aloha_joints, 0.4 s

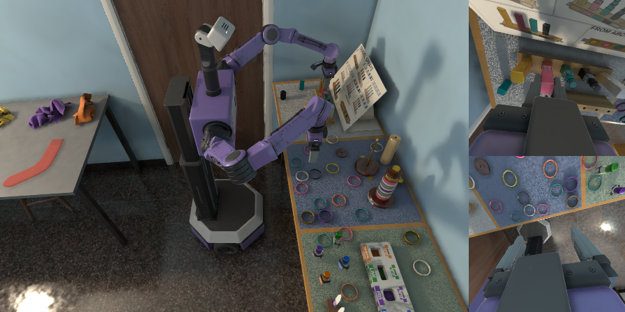R joints 147 55 55 105 -18 -119 82, 450 -270 313, 0 0 -100, 0 -100 0, 94. L joints 125 26 15 63 -8 -77 26, 617 377 124, 0 0 -100, 7 -100 0, 25. Torso joints 707. Base. Camera 268 -1084 1263, -10 64 -77, 100 5 -9
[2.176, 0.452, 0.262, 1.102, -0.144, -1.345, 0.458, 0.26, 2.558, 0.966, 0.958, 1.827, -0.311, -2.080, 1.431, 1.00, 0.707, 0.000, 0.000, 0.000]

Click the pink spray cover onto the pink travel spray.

[2.093, 0.447, 0.263, 1.077, -0.161, -1.271, 0.423, 0.00, 2.550, 0.956, 0.960, 1.818, -0.312, -2.077, 1.427, 1.00, 0.707, 0.000, 0.000, 0.000]
